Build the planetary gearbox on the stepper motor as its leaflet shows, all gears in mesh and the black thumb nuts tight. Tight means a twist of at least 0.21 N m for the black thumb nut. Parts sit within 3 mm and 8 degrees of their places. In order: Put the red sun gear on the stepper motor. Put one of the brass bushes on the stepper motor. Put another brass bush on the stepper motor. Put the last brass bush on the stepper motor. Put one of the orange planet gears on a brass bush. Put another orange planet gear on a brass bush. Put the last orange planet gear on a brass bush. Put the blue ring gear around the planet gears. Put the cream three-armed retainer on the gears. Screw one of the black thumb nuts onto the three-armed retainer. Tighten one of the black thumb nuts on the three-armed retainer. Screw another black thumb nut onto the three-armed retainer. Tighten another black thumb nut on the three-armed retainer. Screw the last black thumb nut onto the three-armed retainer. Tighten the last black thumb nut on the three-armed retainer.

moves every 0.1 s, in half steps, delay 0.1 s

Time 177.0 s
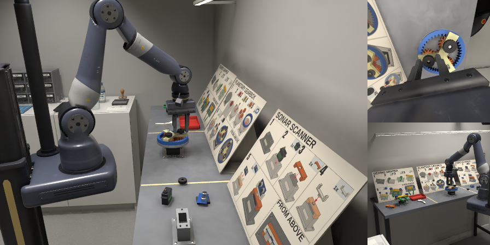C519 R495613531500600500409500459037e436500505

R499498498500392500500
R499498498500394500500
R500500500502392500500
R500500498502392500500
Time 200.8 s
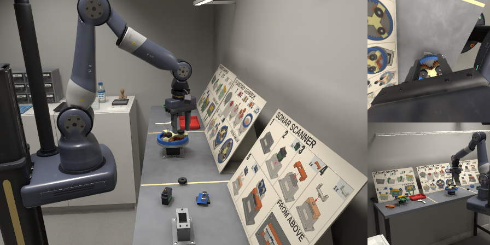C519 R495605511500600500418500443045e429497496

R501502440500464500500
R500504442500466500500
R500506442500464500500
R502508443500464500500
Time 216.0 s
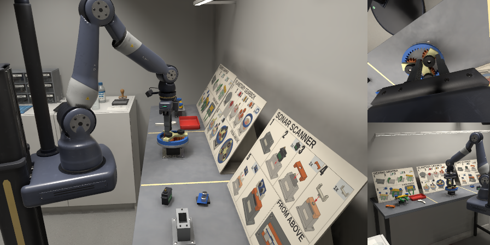C519 R482613537500600500506500600037e428497505

R498500500500452500500
hold
hold
R500500498502500500486
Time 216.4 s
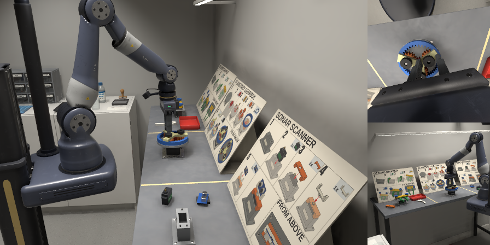C519 R482613537500600500478500597037e428497505

hold
hold
hold
hold
R500498498498516500493
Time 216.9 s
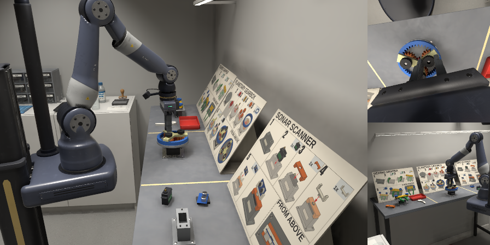C519 R482613537500600500478500597029e428497505

R500498498498540500500
R500500498500566500500
R500500498498590500500
R500500498498604500500
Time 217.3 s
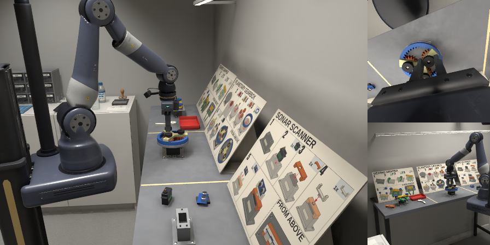C519 R482613537500600501505499600029e428497505

R500500498498606500500
R500500498498608500500
R500500498498608500500
R499500496498606500500
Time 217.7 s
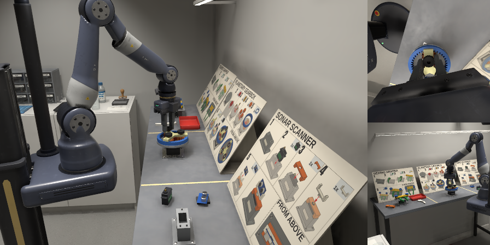C519 R482613537500600501575499566029e428497505

R499500496498606500500
R499500496498606501500
R499500496498606501500
R499500498498608501500
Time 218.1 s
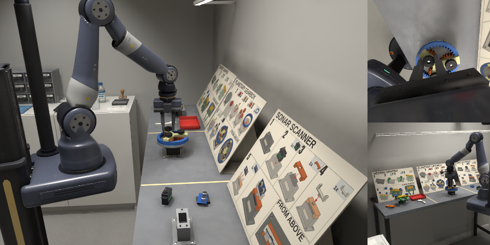C519 R482613537500600500600500493029e428497505

R499500498498610501500
R499500498498608500500
R499500498500606500500
R499500498500606500500
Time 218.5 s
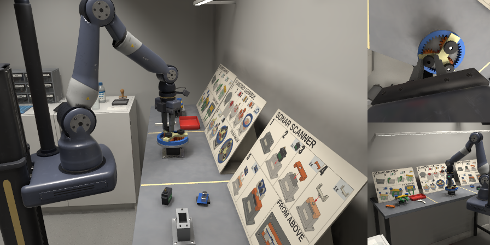C519 R482613537500600500556500417029e428497505

R499500498498606500500
R499500498498608500500
R499500498498606500500
R499500498498608500500
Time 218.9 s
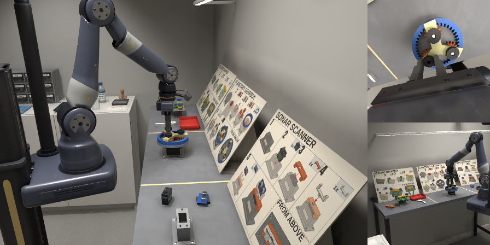C519 R482613537500600501490501401029e428497505

R499500498498606500500
R499500498498608501500
R499500498498606501500
R499500498498606501500
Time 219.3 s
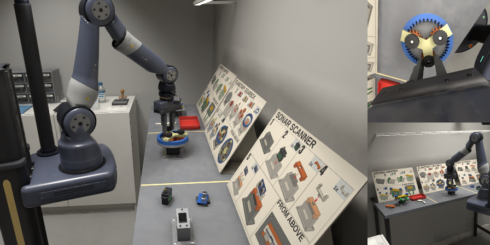C519 R482613537500600501421501439029e428497505

R499500498498604500500
R499500498498606500500
R499500498500606500500
R499500498500596500500
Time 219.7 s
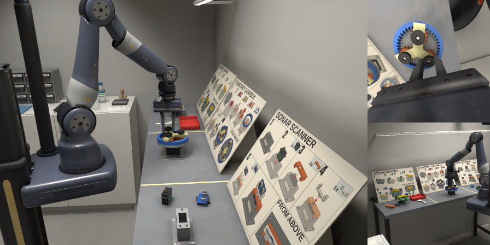C519 R482613537500600500401500513029e428497505

R500498498498576501500
R500498498498548500500
R500498498500520500500
hold
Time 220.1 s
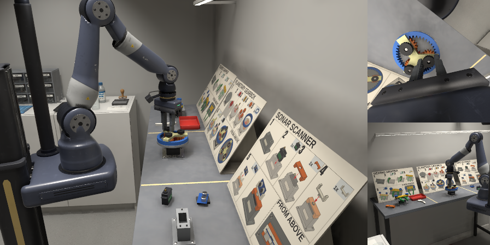C519 R482613537500600500423500564029e428497505

hold
R500498498500500500510
R500498498500500500508
hold
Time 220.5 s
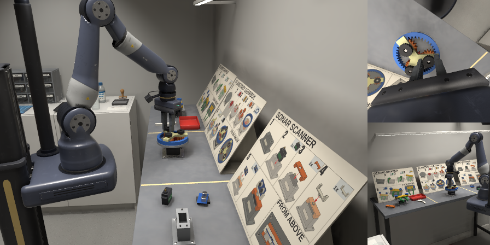C519 R482613537500600500425500566031e428497505

hold
R498500500500494500500
R498500500500472500500
R500500498500446500500
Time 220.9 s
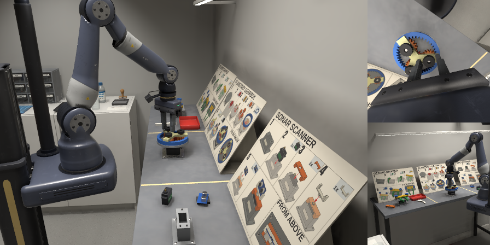C519 R482613537500600500424500565037e428497505

R500500498502422500500
R498500500502404500500
R498498500502394500500
R500498498500392500500
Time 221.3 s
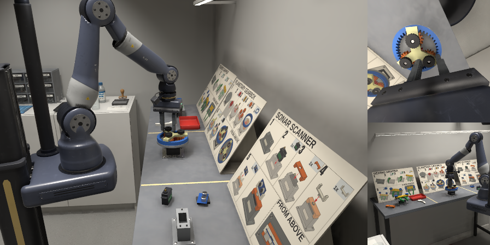C519 R482613537500600500401500516037e428497505

R500500498500394500500
R500500500502392500500
R498500500502394500500
R499498498502394500500
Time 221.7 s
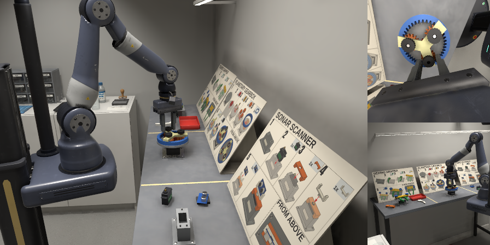C519 R482613537500600500427500432037e428497505

R500498498500394500500
R500500498500394500500
R500500500500392500500
R498500500501392502500
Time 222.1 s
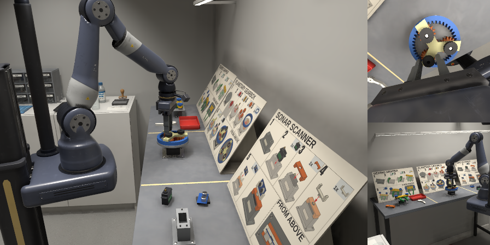C519 R482613537500600500487500401037e428497505

R499498498501394502500
R500498498500392500500
R500500498500394500500
R500500500502394500500
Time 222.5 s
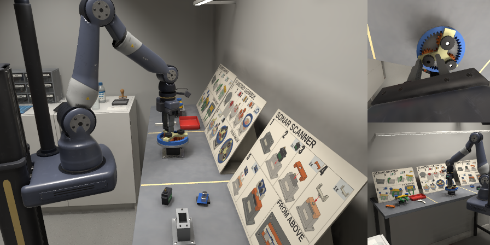C519 R482613537500600500571500429037e428497505

R500500500502394500500
R499498498500394500500
R499500498500394500500
R500500500502394500500
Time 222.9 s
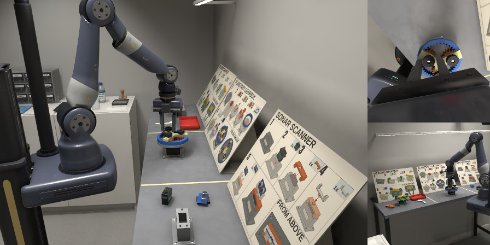C519 R482613537500600500600500492037e428497505

R500500500502394500500
R500498498500394500500
R499498498500392500500
R498498500502394500500
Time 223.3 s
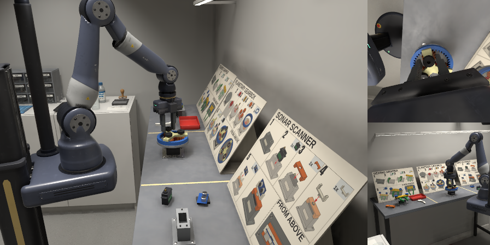C519 R482613537500600500575500566037e428497505

R500500498502394500500
R500500498502398500500
R500500500500414500500
R498498500500438500500
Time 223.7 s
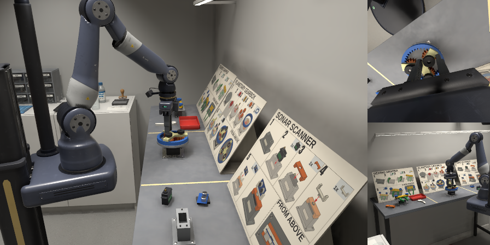C519 R482613537500600500506500600037e428497505

R499498498500468500500
R500500498
hold
R500500500500500500486
